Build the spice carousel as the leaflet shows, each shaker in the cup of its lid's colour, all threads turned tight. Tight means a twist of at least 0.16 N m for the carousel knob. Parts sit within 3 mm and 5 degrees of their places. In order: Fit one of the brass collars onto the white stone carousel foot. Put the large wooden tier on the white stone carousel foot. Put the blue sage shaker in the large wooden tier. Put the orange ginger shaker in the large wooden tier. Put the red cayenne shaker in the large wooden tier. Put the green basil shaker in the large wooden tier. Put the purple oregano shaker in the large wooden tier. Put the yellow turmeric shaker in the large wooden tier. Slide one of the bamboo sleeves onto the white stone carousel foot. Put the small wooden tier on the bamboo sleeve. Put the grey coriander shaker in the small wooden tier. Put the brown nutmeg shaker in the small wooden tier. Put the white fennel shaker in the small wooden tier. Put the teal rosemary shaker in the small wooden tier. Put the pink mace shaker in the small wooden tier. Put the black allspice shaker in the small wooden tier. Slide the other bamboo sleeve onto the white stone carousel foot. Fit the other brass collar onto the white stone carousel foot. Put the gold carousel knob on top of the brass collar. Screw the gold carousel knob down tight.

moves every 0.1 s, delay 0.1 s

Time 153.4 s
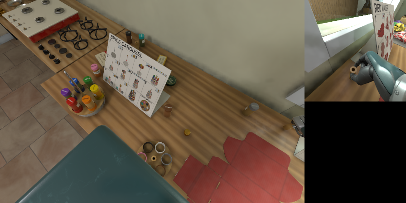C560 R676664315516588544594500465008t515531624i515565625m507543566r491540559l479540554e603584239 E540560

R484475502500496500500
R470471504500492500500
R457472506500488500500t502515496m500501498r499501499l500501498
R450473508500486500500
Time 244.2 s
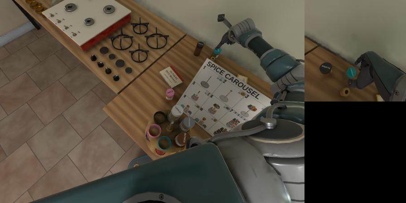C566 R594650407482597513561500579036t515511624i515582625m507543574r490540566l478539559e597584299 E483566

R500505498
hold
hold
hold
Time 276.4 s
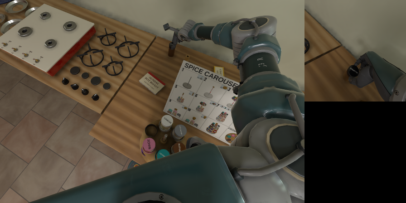C566 R529661417480598503513500599022t515521624i515571625m506543571r490540563l479539558e566570327 E483566

R499494497m500500497
R499490498m500500497r500500497l500500498
R500489498m500500497r500501497l500500498
R499490497
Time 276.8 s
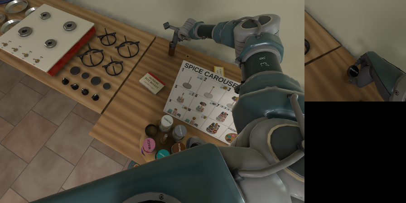C566 R529659417480598503514500599022t515521624i515571625m506544568r490540560l479539555e567569327 E483566

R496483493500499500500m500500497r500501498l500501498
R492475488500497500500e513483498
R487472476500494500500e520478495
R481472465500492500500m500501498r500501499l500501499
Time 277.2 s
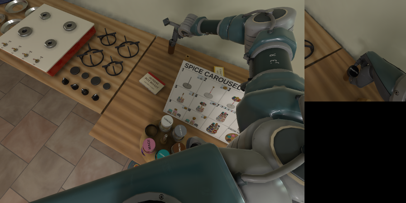C566 R527651414480598503511500599022t515521624i515571625m506544564r490541558l479540552e571564326 E483566

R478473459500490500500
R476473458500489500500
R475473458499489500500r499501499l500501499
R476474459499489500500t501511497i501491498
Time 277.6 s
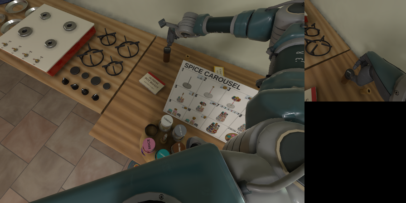C566 R518640398480598500496499600000t516535621i517556621m506545563r490542557l478541552e582556322 E483566

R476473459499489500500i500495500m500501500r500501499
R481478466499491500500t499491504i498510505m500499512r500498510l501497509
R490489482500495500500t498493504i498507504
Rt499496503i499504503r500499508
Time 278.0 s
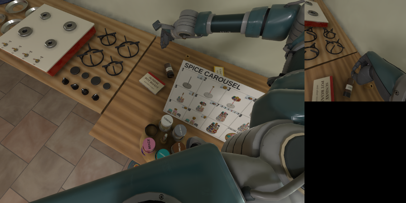C566 R510630384480598497483500599000t516536622i516557624m506543569r490540561l479539556e588551318 E483566

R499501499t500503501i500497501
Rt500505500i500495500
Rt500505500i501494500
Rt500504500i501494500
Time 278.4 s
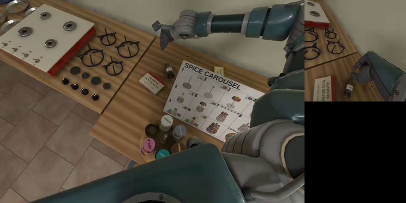C566 R510630383480598497482500598000t515537624i516556626m506543574r490540566l479539560e589551317 E483566

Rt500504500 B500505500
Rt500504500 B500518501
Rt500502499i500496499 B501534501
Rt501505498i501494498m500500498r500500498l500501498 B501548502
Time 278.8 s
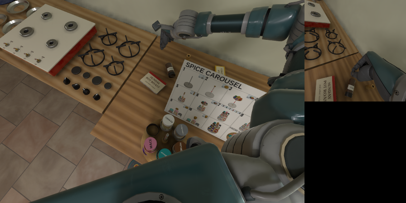C566 R509630383479598496482500598000t515539625i517552626m506543574r490540566l479539560e588551317 E483566

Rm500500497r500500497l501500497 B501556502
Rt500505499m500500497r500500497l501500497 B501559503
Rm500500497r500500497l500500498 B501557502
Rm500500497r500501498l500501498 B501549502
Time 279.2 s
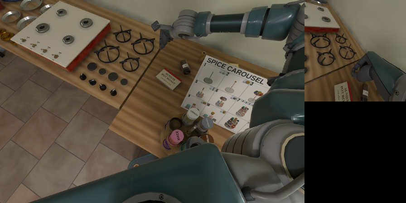C566 R510630383480598497482500598000t515539624i517551625m506544571r490540563l479539557e592551319 E483566

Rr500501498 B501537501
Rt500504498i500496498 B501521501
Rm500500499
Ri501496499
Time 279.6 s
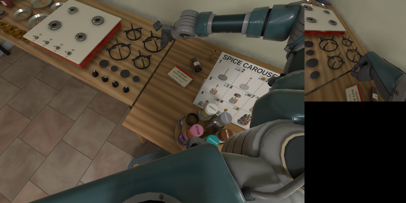C566 R511630384480598497482500598000t515540624i517551625m506544569r490541561l479540555e591551318 E483566

hold
hold
hold
hold
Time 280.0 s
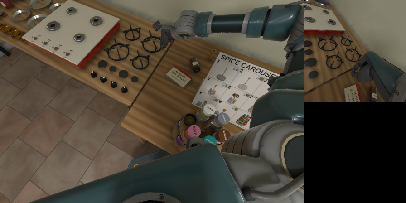C566 R510630383480598497482500598000t515540624i517551626m506544568r490541561l479540555e588551317 E483566

Rt500503499
hold
hold
R505503498500505499500t500502499i500499499
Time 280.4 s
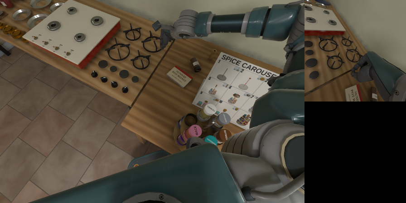C566 R510630383480598497482500598000t515539624i517550625m506544568r490541561l479540555e589551318 E483566

R511507498500510497500t500492501i499510502m500500502r500500502l500500501
R517512498500514496500t500478501i498525502m500500505l500500502
R521514499500517496500t500474500i498530501m500500506l500500503
R523515499500518496500t500479499i499519498r500500502l500500502
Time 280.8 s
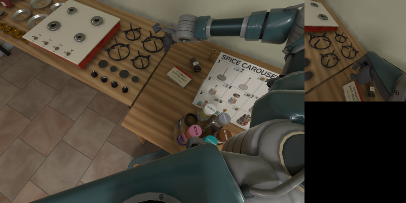C566 R516634383483599499498500600014t515526625i516565628m506543572r490541563l479540557e589553317 E483566

R523514499500518495500t500490499i499513498r500500502l500500502
R523513498499518495500r500500502
R523512498499518495500
R523512499499518495500i500501500r500499501l501499501
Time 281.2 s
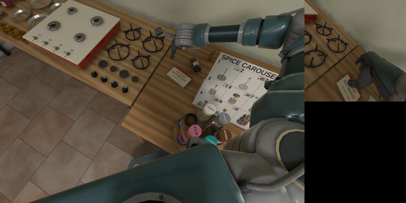C566 R526640383490599502524500597037t514511624i515582626m506544574r490541565l478540559e589556317 E483566

R522512500499518496500r500499501
R522512499498518496500
R523512499498519496500t500501500
R523512499497519496500
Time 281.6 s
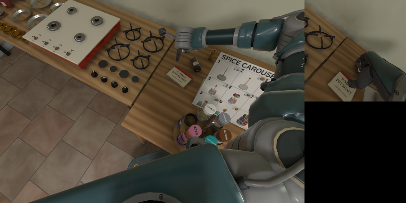C566 R536646384497600502549500587038t515511624i515583626m506544574r490540566l479539560e587558318 E483566

R523512499497518496500e491503506
R522511500497518496500
R522511500497518496500
R523512499496518497500
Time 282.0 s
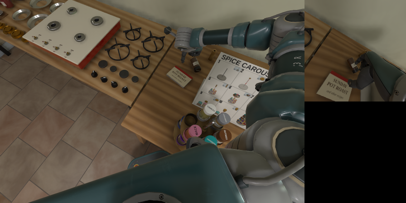C566 R547651384502600498571500571037t515511624i515583626m506544574r490540566l479539560e584560320 E483566

R524512499496518497500
R524512499496518497500
R523511500497518497500
R523509500496518498500
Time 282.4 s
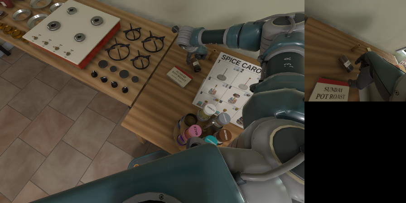C566 R557656384505599491587500549037t515511624i515583626m506544574r490540566l479539560e580563322 E483566

R523508500496517498500
R520510499497515498500
R515512499497512499500
R508511499498507500500
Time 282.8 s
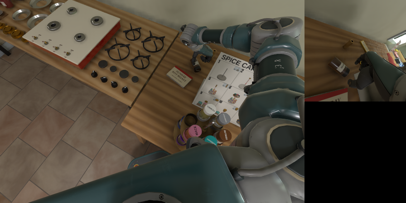C566 R566661384505599484596500527037t515511624i515583626m506544574r490540566l479539560e576567323 E483566

R503509499
R501505499
R500501498500500499500
hold
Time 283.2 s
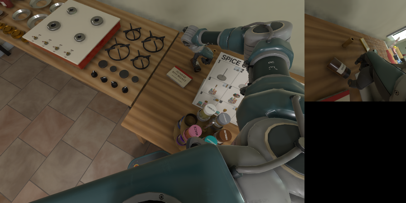C566 R568664384504598483597500523037t515511624i515583626m506544574r490540566l479539560e574570324 E483566

hold
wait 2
R500499500
hold
hold
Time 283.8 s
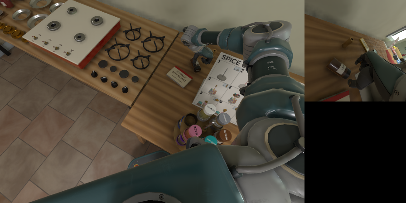C566 R568664384504598483597500523037t515511624i515583626m506544574r490540566l479539560e573570324 E483566

hold
R498508499
R498517499
R497520498
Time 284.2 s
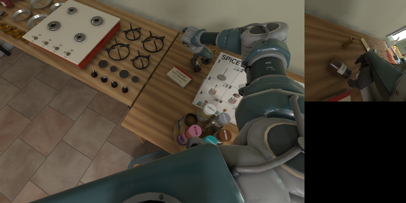C566 R568667385504598483597500523037t515511624i515583626m506544574r490540566l479539560e572571324 E483566

R499518498
R499514499
R500509498
R499504498
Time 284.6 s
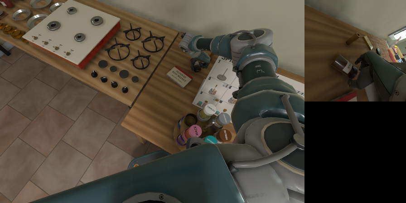C566 R568674384504598483597500523037t515511624i515583626m506544574r490540566l479539560e568576324 E483566

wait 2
Rt500503500i500498499
Rt500505500i500496499
Ri500495500
Rt500504500i500495500
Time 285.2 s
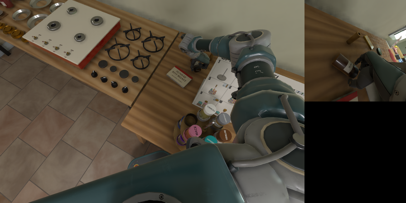C566 R567675384504598483597500523033t515514624i515581625m506544574r490540566l479539560e568577324 E483566

Rt500504500i500495500
Ri500495500
Rt500503500i500496500
Rt500504500i500496500
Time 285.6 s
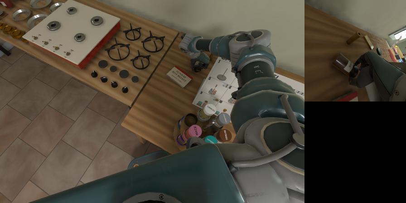C566 R567675384504598483597500523026t515518624i515575625m506544574r490540566l479539560e568577324 E483566

Ri500499500
Rt500501500i500499500m500500499l500500499
Ri500498500m500500498r500500499l500501498
Rt500501500i500497500r500500498
Rm500500498
Rt500502500l500500499
hold
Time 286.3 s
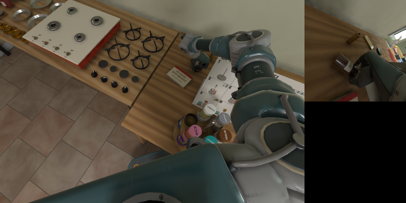C566 R568675384504598483597500523024t515519624i515573626m506544572r490540564l479540558e568577324 E483566

R499498499
R499494500502500501500
R499489502504500501500
R499487503505500501500
R498487504505500501500
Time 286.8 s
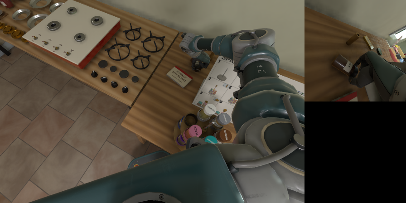C566 R567673385503599485597500523024t515519625i515573626m506544572r490540564l479540557e570576324 E483566

R498487504504500501500
R497488505504500501500
R498489506504500501500t500503500i500497500
R498490506505500501500t500503500i500497500r500501499
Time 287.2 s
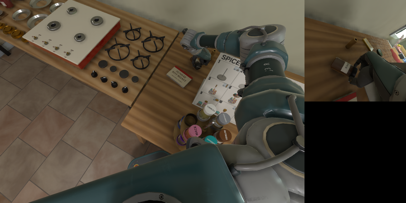C566 R567668388502600492597500523023t515520624i515572625m506543572r490540564l479540557e573572324 E483566

R498491505504500501500
R498493504503500500500t500504500i500495500m500500503r500500502l500499502
R499495503t500505500i500495500
Rt500505500i500494500l500500502
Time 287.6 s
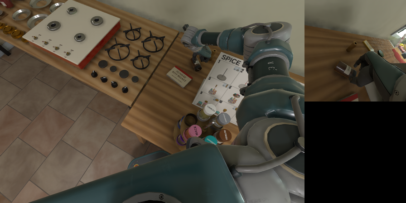C566 R566665391501600497597500523018t515523625i515569626m506543572r490541564l479539558e574571324 E483566

R499499499t500505500i500494500
Rt500505500i500494500
Rt500505500i501494500
Rt500505500i501494500
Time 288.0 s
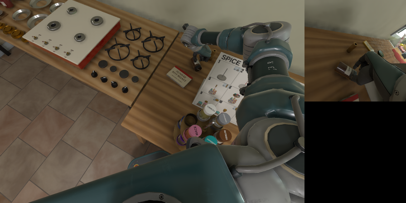C566 R566665391501600498597500523008t515530625i515561626m506543574r490540566l479539560e573571324 E483566

Rt500505500i501494500
Rt500505500i501494500
R500498499t500501500i500498500
Rt500493500i499510499
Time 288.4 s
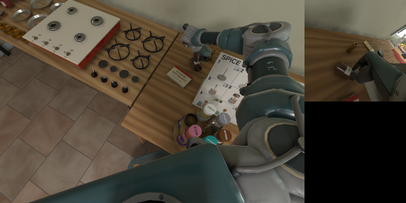C566 R566665391501600498597500523000t515536625i516554626m506543574r490540566l479539560e573571324 E483566

R500498499500501500500t500487500i499514499
R499499498t500483500i499521499
Rt500482500i499521500
Rt500487500i499515500
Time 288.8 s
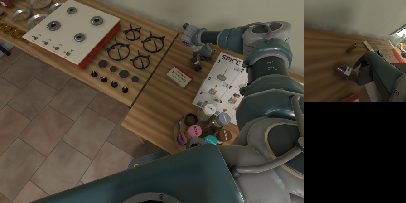C566 R566664391501600497597500522016t515525625i516567625m506543574r490540566l479539560e573571324 E483566

hold
R502502495497499499500
R504507490493499498500
R505510487491498498500
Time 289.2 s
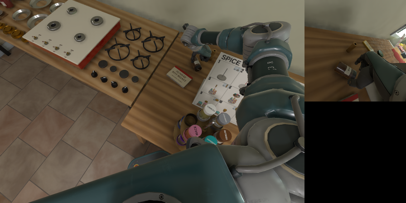C566 R566665391501600496597500523036t515512625i515582625m506543574r490540566l479539560e573571324 E483566

R504512488491498498500
R504515491494499498500
R501517495497500499500
R500515497
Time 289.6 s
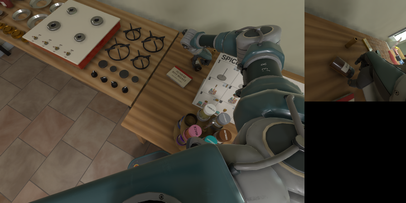C566 R569670386504599484597500525036t515512625i515582625m506543574r490540566l479539560e570574324 E483566

R500511498
R500505499
R499501499
hold
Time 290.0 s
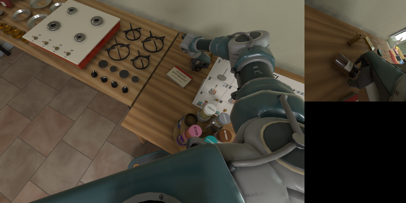C566 R569676386505598483597500525036t515512625i515582625m506543574r490540566l479539560e567578324 E483566

Rt500504500i500498500
Rt500507500i500495500
hold
Rt500505500i500495500
Rt500504500i500495500
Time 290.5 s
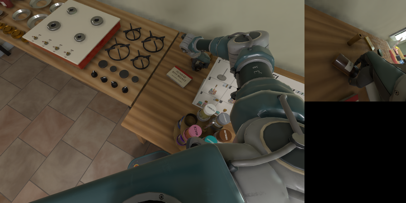C566 R569676386505598483597500525029t515517625i515578625m506543574r490540566l479539560e567578324 E483566

Rt500499500i500495500
Ri500495500
Rt500502500i500498500
Rt501508499i501495499m500500498r500500499l500500499
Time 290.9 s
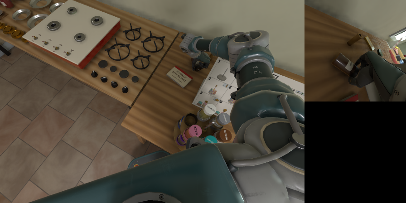C566 R569676386505599483597500525026t515518625i515573626m506543574r490540566l479539560e567578324 E483566

Rt500510498i501493498m500500497r500500497l501500497
Rt500509498i501492498m500500497
Rm500500497r500500497l501500497
Ri501492499m500500497r500500497l500500498
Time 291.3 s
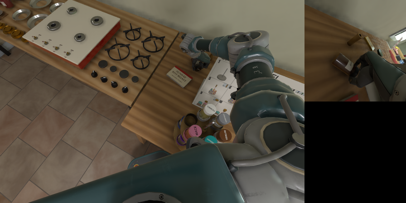C566 R569676386505598483597500525023t515520624i515572625m506543571r490540563l479539557e567578324 E483566

Rt501508499m500500497l500500498
Rm500500497r500500497l500500498
hold
R499495499501500501500m500500497r499501498l500501498
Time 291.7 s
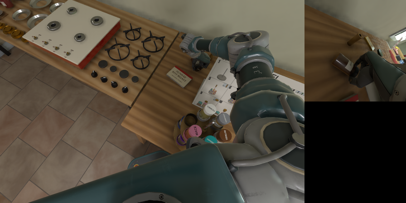C566 R569676386505599483597500525023t515520624i515572625m506544567r491540560l479539554e567578324 E483566

R499491500503500501500
R499488502504500501500
R499489502504499501500m500501499r500501499l500501499
R498488503504500501500
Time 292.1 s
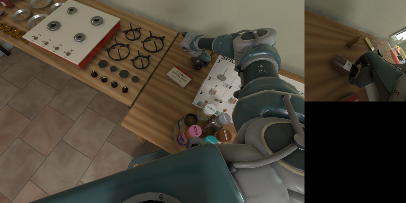C566 R568672387503599487597500525023t515520624i515572625m506544565r490541558l478540553e570576324 E483566

R498489503504500501500
R498489504504500501500
R498490504504500501500
R498490504503500501500
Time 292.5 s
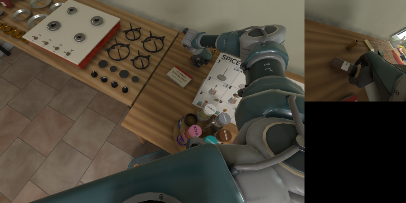C566 R568668389502600493597500525023t515520624i515572625m506544564r490542557l478541552e573573323 E483566

R498492504503500500500
R499495503502500500500
R499497500
hold
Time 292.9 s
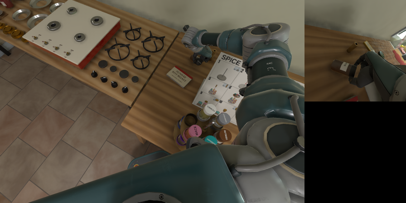C566 R567666391501600496597500525023t515520624i515572625m506544564r490542557l478541552e573571323 E483566

hold
R498495503503500500500
R497492507505500501500
R496491509505500502500
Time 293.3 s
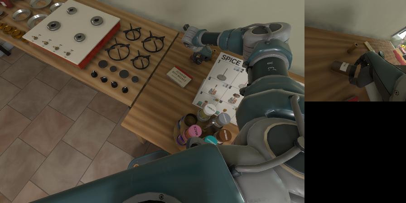C566 R567665392501600499597500525023t515520624i515572625m506544564r490542557l478541552e574571323 E483566

R497492510505500501500
R497492511505500501500
R496493511505500501500
R496495511505500501500
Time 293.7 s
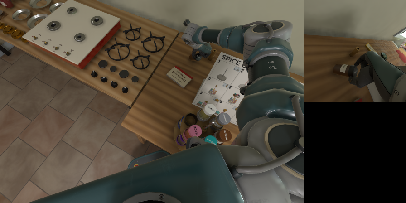C566 R566662398499600505597500525023t515520624i515572625m506544564r490542557l478541552e573570324 E483566

R496496511506500501500
R496497511506500502500
R496498511505500502500
R496500511505500501500
